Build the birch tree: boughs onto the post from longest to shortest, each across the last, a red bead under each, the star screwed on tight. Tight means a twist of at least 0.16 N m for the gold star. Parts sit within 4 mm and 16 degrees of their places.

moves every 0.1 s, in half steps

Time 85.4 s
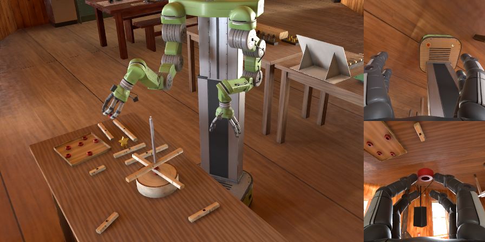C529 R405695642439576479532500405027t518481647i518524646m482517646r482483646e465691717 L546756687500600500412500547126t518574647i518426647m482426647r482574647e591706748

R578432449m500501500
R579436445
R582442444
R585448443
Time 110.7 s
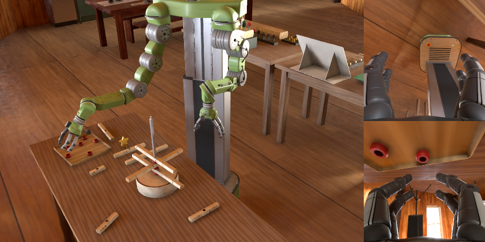C529 R331759674442576470546500411041t518471646i518528646m482529646r482471646e426710741 L524756688499600500412499547126t518574647i518426647m482426647r482574647e568705750

hold
hold
hold
hold
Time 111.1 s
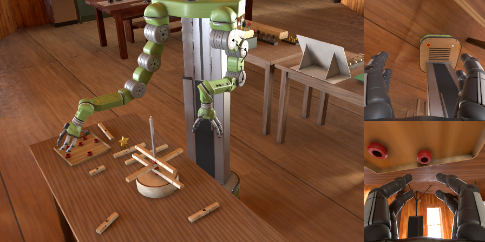C529 R328761674443577471545500411041t518471646i518528646m482529646r482471646e425710741 L522756687500600500412500547126t518574647i518426647m482426647r482574647e568706749

hold
hold
R503510499
R499526497
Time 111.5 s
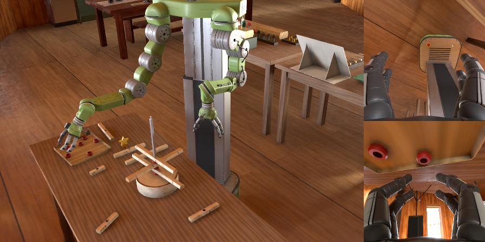C529 R329762674443577471546500411041t518471646i518528646m482529646r482471646e425710740 L523756688500600500412500547126t518574647i518426647m482426647r482574647e568705749

R501542498
R502546501
R504538502
R504524502
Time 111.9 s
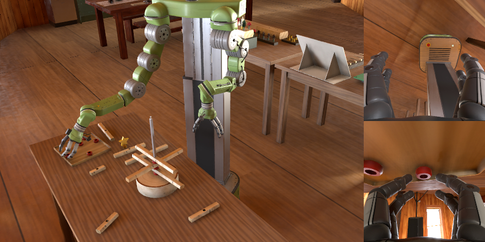C529 R329771674443577471545500411041t518471646i518528646m482529646r482471646e425710740 L522756688500600500412500547126t518574647i518426647m482426647r482574647e568706749

R502510501
R502502501
Ri500501501m500500501
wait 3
Rt500505500i500495500m500495500r500505500
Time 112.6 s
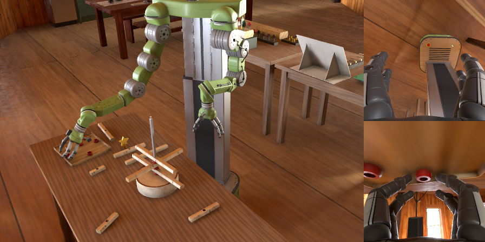C529 R329771674443577470546499411041t518471646i518528647m482529647r482471646e424710740 L523756688500600500412500547126t518574647i518426647m482426647r482574647e568706749

Rt500509500r500509500
Rt500504501i500495500m500494500r500504501
Rt500504500i500495500m500495500r500504500
Rt500502500i500495500m500495500r500503500
